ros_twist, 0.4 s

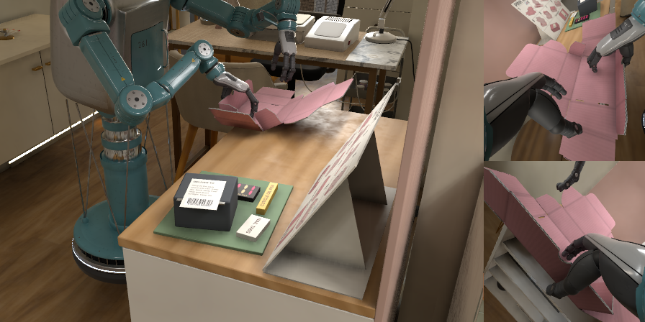R 480 -33 833, 10 -2 -99, 98 18 9, 70, tips 16 4 124, 21 88 125, 5 89 125. L 548 145 921, -25 -4 -97, -68 72 14, 70, tips 15 -4 124, 21 -89 125, 4 -90 125. Base. Camera 1072 -1476 1486, -33 82 -47, 93 38 1

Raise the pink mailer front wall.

right_twist: {linear: {x: 0.000, y: 0.000, z: 0.000}, angular: {x: 0.00, y: 0.00, z: 0.00}}
right_gripper: {position: 0.071}
right_thumb: {thumb_x: -0.003, thumb_y: 0.000, thumb_z: 0.000}
right_index: {index_x: 0.001, index_y: 0.003, index_z: -0.001}
right_middle: {middle_x: 0.000, middle_y: 0.000, middle_z: 0.000}
left_twist: {linear: {x: 0.045, y: 0.065, z: -0.026}, angular: {x: -0.65, y: 0.49, z: 1.01}}
left_gripper: {position: 0.070}
left_thumb: {thumb_x: 0.000, thumb_y: 0.000, thumb_z: 0.000}
left_index: {index_x: 0.000, index_y: 0.000, index_z: 0.000}
left_middle: {middle_x: 0.000, middle_y: 0.000, middle_z: 0.000}
cmd_vel: {linear: {x: 0.000, y: 0.000}, angular: {z: 0.000}}
